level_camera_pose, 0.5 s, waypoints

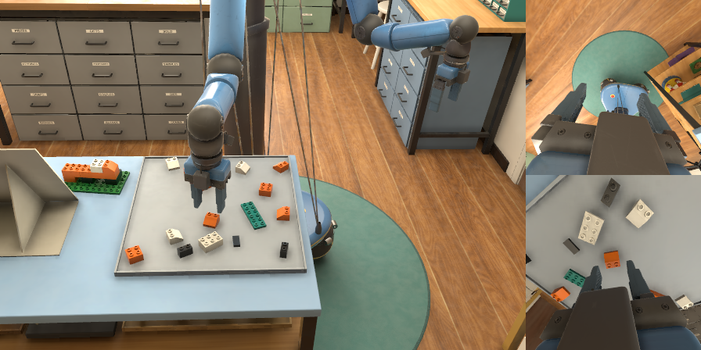R -109 767 900, 0 100 1, -96 0 29, 47. L 561 715 1330, 0 100 0, -74 0 -67, 94. Base. Camera 1698, 1 60 80, 100 -2 0
R473692475500600501404500529047 L640679582500600500426500433094 B500500500

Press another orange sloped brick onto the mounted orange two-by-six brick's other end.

R473694475500600500404500529047
